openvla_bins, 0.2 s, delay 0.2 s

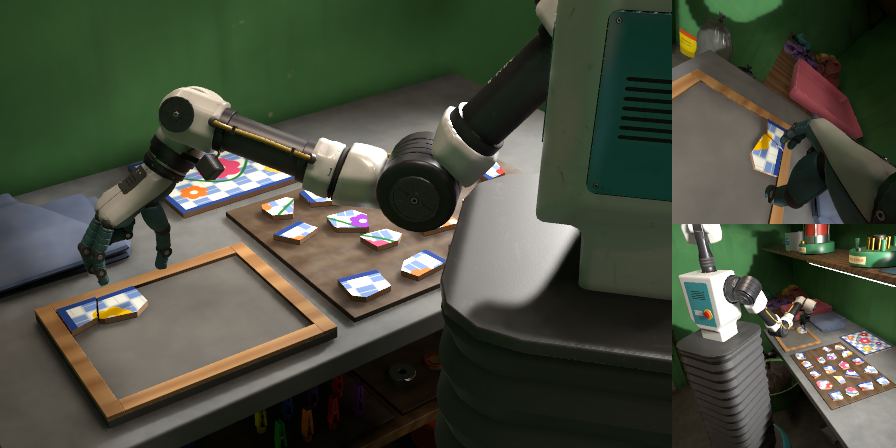R -273 57 1278, -3 88 48, -90 19 -40, 64, tips 15 8 124, 24 88 126, 6 87 125, -10 40 65, -21 39 59. Base. Camera 1599, -1 -87 -49

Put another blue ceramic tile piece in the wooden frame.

156 110 157 129 122 123 167 128 126 128 128 128 128 128 128 128 128 128 128 128 128 129 128 128 128
